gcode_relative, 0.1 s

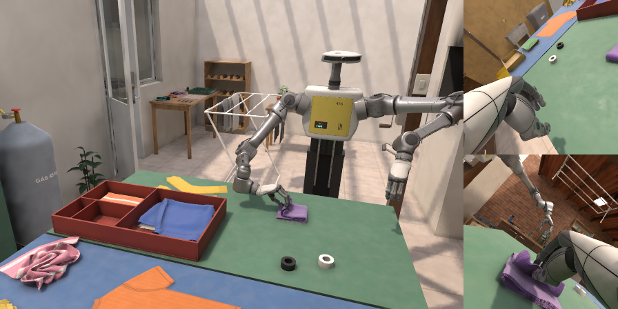R 586 -155 846, 2 69 -72, 1 72 69, 6, tips 17 39 135, 25 62 136, 7 61 136, -11 60 131. L 606 284 983, -9 2 -100, -96 25 9, 34, tips 14 -26 134, 25 -76 135, 7 -76 135, -12 -77 132. Base. Camera 1990 -1 1595, -90 -27 -34, -30 95 2

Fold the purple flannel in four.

T1 G91 G1 X0.0 Y0.0 Z0.0 A0.0 B0.0 C0.0 S5.7
T1 M100 (thumb) -0.9 -3.4 0.2
T1 M100 (index) -0.3 3.3 0.6
T1 M100 (middle) 0.2 3.6 0.6
T1 M100 (ring) 0.0 3.6 0.0
T2 G91 G1 X0.0 Y0.0 Z0.0 A0.0 B0.0 C0.0 S34.6
